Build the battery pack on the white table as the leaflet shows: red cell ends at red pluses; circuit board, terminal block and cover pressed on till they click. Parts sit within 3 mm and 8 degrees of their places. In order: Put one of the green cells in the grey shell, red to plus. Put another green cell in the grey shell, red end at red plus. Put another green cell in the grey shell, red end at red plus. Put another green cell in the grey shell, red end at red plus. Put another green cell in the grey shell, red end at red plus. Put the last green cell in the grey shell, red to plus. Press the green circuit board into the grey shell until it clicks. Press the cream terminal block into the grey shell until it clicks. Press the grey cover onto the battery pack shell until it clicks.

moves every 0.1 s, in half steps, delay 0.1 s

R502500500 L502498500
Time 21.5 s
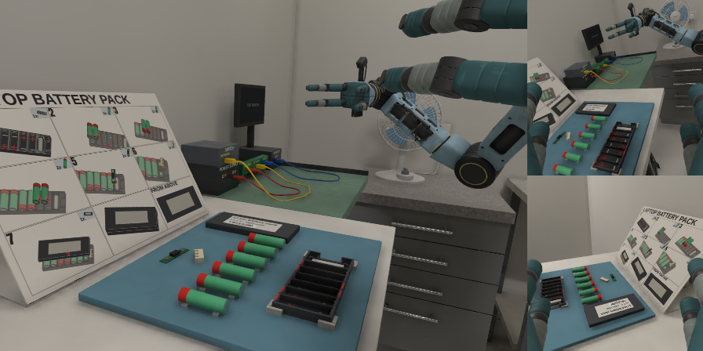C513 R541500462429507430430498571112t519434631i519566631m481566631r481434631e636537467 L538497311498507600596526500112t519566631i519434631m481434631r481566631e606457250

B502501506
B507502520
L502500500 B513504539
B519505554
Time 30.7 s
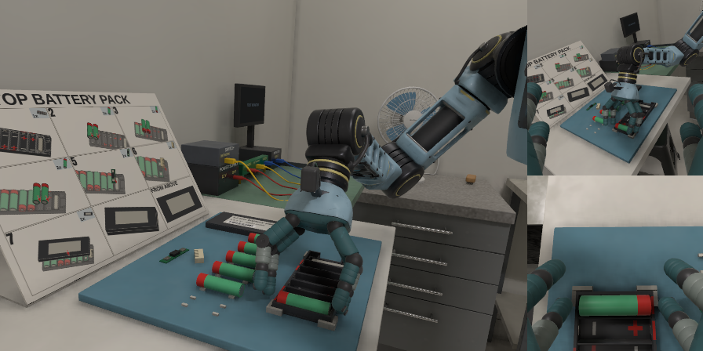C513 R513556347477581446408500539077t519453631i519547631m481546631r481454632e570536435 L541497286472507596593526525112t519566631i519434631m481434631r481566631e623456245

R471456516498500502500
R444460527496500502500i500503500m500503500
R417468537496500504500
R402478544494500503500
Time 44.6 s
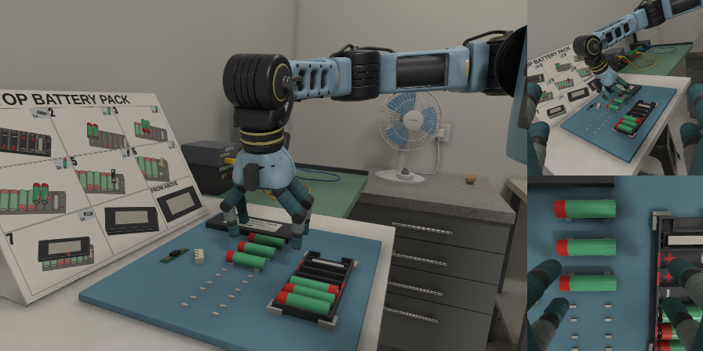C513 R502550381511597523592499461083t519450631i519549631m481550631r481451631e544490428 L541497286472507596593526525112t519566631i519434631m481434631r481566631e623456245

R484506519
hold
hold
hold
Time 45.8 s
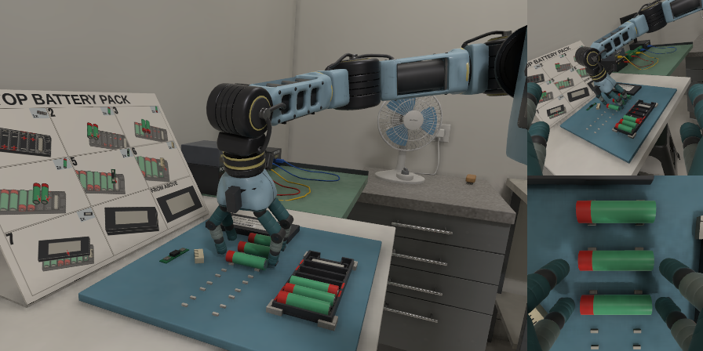C513 R498559385510597523592500462069t519457631i519542631m481543631r481458632e544494427 L541497286472507596593526525112t519566631i519434631m481434631r481566631e623456245

Rt500505500i500495500m500495500r500504500
R502498500t500502500i500497500m500497500r500503500
R502492500t500506499i500491499m500491499r500510499
R504482500t500509499i500486498m500484498r500516498
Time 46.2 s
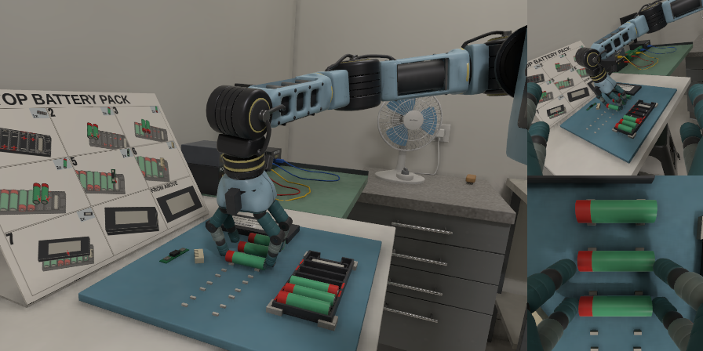C513 R497559385510597524592500461060t519462631i519538631m481539631r481461632e544494427 L541497286472507596593526525112t519566631i519434631m481434631r481566631e623456245

R504462502t500509499i500485498m500483498r500518498
R502448502t500498501i500504501m500498500r500502500
R502454502m500498500
R502470502i500511501m500497500
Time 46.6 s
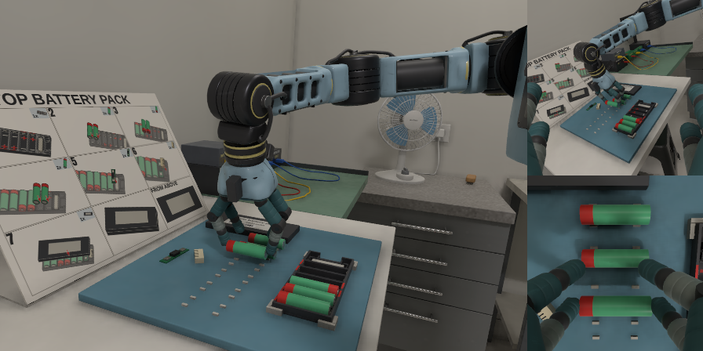C513 R498554385510597523592500461045t519467631i519528630m481539631r481461631e544492428 L541497286472507596593526525112t519566631i519434631m481434631r481566631e623456245

Rt500498500r500504499
Rm500496500
Ri500501500m500495500r500505499
hold
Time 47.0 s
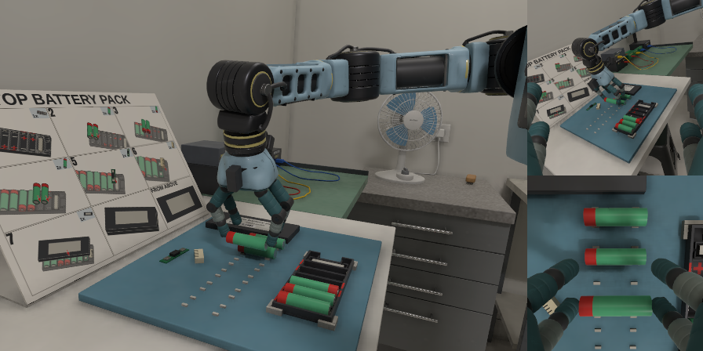C513 R497551385510597523592500461056t519464631i519537631m481539631r481461631e544490428 L541497286472507596593526525112t519566631i519434631m481434631r481566631e623456245

R504496500500490500500m500494500r500505500
R508492497502472500500r500506500
R511488493504450500500m500493500
R515486489508430499500m500493500r500507500
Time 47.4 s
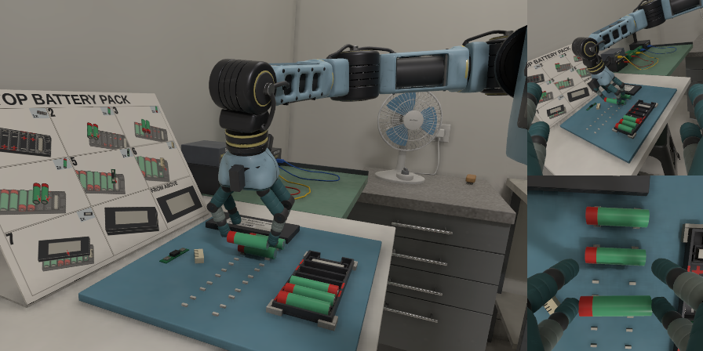C513 R498551384508597525595500469057t519464631i519537631m481539631r481461631e544490428 L541497286472507596593526525112t519566631i519434631m481434631r481566631e623456245

R517486485510416499500m500492500
R519486484510406499500r500508500
R520488482510402501500
R520490480510400503500m500492499r500509500
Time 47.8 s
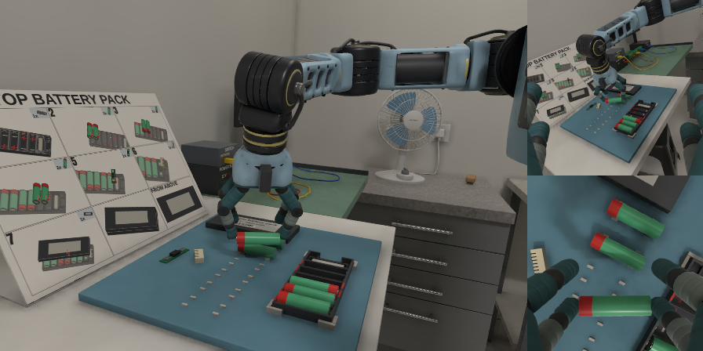C513 R500549382495595531599500515057t519464631i519537631m481538631r481461631e544487429 L541497286472507596593526525112t519566631i519434631m481434631r481566631e623456245

R520492478510400505500m500491499
R522494478507400507500
R524494476507400507500r500510499
R524496476507400507500m500490499
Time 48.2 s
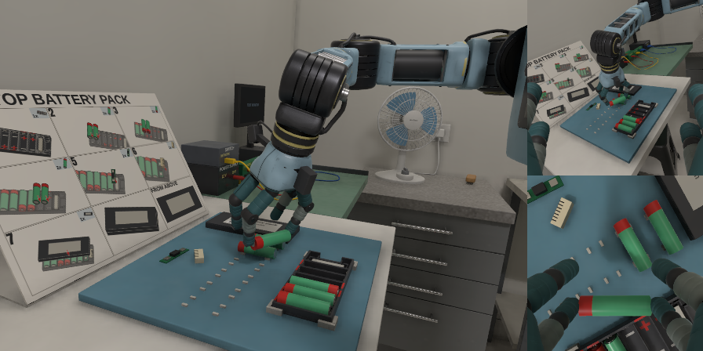C513 R502548378475593527575501566057t519464631i519537631m481538631r481461631e544484433 L541497286473507596593526525112t519566631i519434631m481434631r481566631e623456245

R526498476505398508500r500511499
R528498476503398508500
R530500476501398510500
R530502476501400510500m500489499r500512499
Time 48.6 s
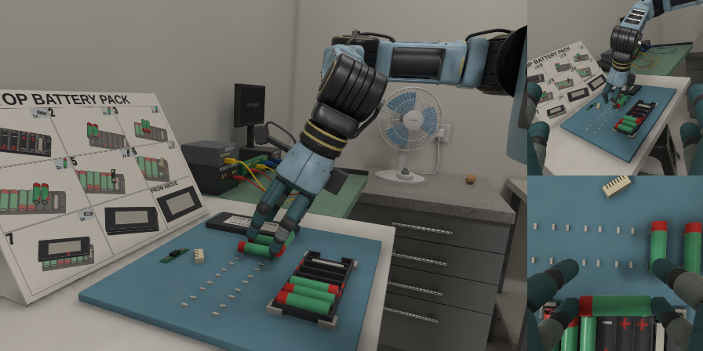C513 R506547373460591511527500596057t519464631i519537631m481538631r481461631e545481439 L541497286473507596593526525112t519566631i519434631m481434631r481566631e623456245

R532504477499400510500r500512498
R532504477497400510500m500489498
R534506477495398510500m500488498r500513498
R536510479495398510500
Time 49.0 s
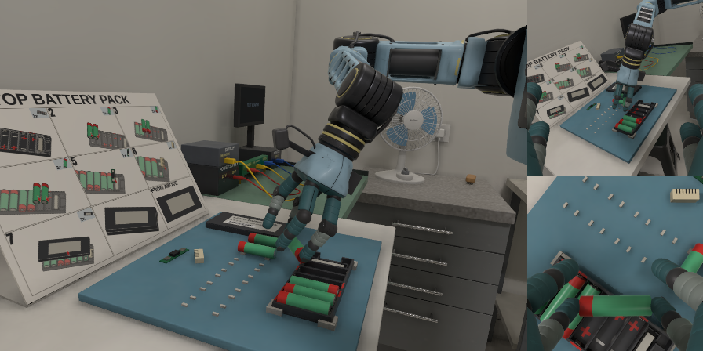C513 R511548369455588487471500596057t519464631i519537631m481538631r481462631e548480448 L541497286472507596593526525112t519566631i519434631m481434631r481566631e623456245

R536512479493400509500
R536516481491404507500e523498540 Le500500500
R532518483492412505500m500487499r500513499
R527520486492424503500
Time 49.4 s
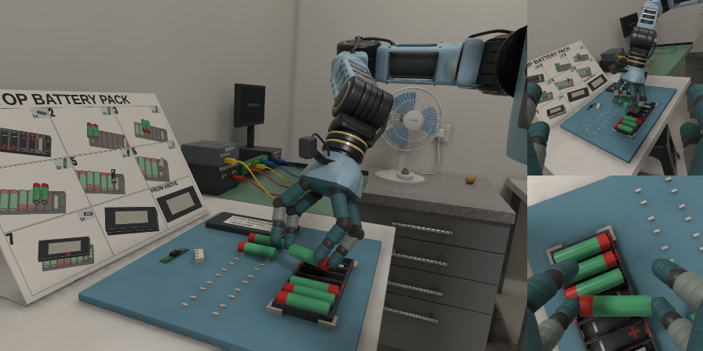C513 R517550364466585461425500566057t519464631i519537631m481538631r481462631e552481456 L541497286472507596593526525112t519566631i519434631m481434631r481566631e623456245

R519518492492442503500m500486499r500514499
R512512495
Rm500485498
Rr500515498
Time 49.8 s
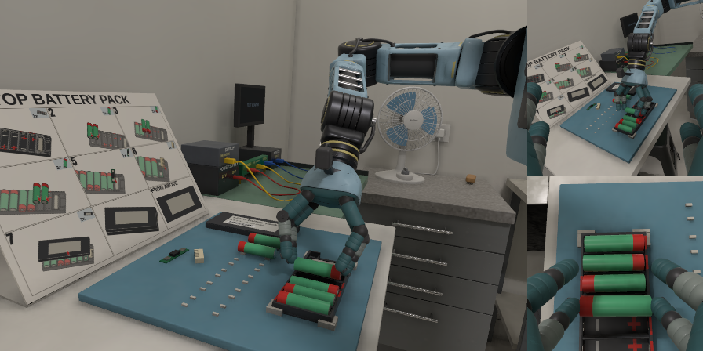C513 R520553362478583449408500540057t519464631i519537631m481538631r481462631e554481459 L541497286472507596593526525112t519566631i519434631m481434631r481566631e623456245

hold
Rm500485498
Rm500484498
Rr500516498
hold
R504500502m500483498
hold
Rr500517498
hold
Rm500482498r500517497
hold
R502500502r500518497
R502506502502500500500
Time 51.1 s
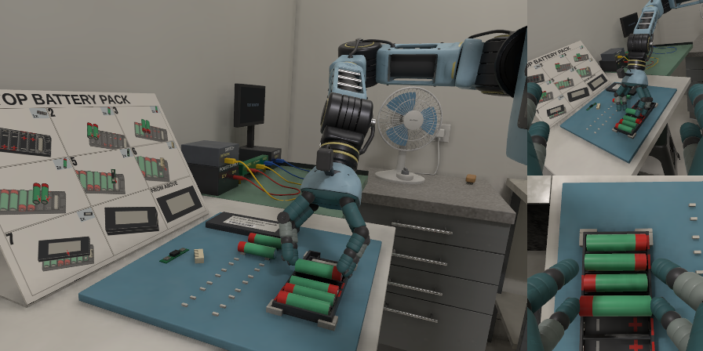C513 R520553362478583449408500539057t519464631i519537631m481538631r481462631e554482459 L541497286472507596593526525112t519566631i519434631m481434631r481566631e623456245

R502514504m500481497
R502518502r500518497
R502518502t500493500i500506500m500487499r500512499
R500514502t500489500i500510500m500493500r500506500
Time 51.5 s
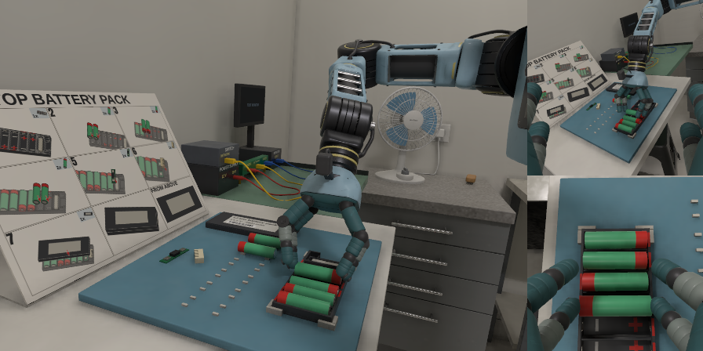C513 R520555362479584450408500539057t519464631i519537631m481538631r481462631e553482459 L541497286472507596593526525112t519566631i519434631m481434631r481566631e623456245

R500512502m500494500r500505500
Rm500496500r500503500
Ri500503500m500497501r500502501
R504496502m500499501r500501501
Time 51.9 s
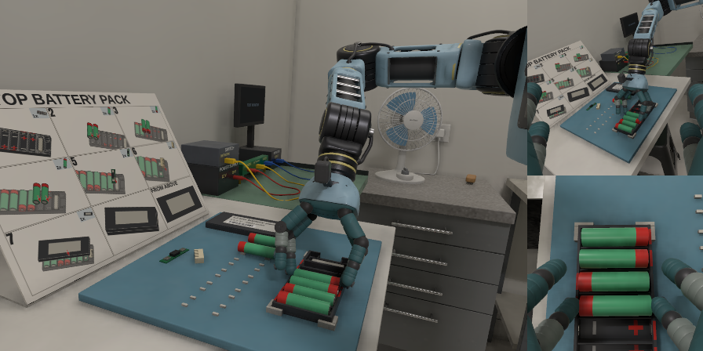C513 R520557362478584450408500539076t519453631i519545631m481539631r481461631e553484458 L541497286472507596593526525112t519566631i519434631m481434631r481566631e623456245

R504490502m500500501r500499500
R502478502m500501500r500498500
R498466504t500497500i500504500m500506500r500494500
R484458521m500508499r500492500
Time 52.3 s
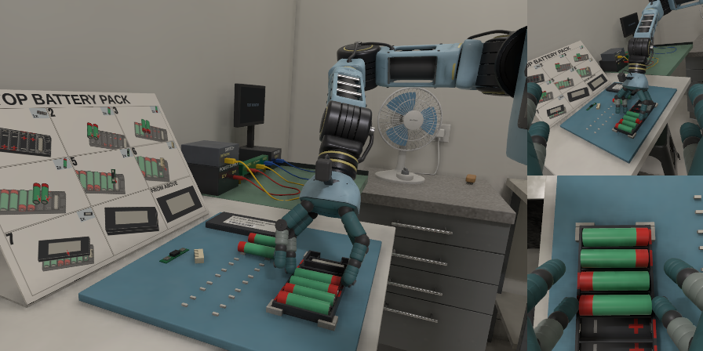C513 R520556362479584450408500539077t519453631i519547631m481540632r481460632e553483459 L541497286472507596593526525112t519566631i519434631m481434631r481566631e623456245

R468458544i500503500m500509499r500492499
R446464570498498502500r500494499
R429472588496500502500
R420484598496500502500
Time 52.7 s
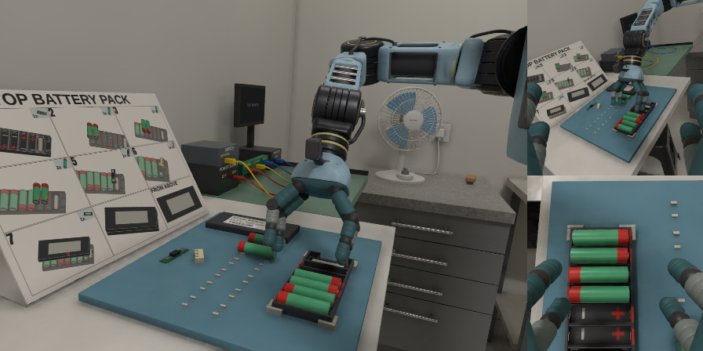C513 R516550368478584449408500539083t519450631i519550631m481548631r481452631e556480463 L542497286472507596593526525112t519566631i519434631m481434631r481566631e623456245

R422496596
R435504581498500502500m500501500
R451510564
R471510540
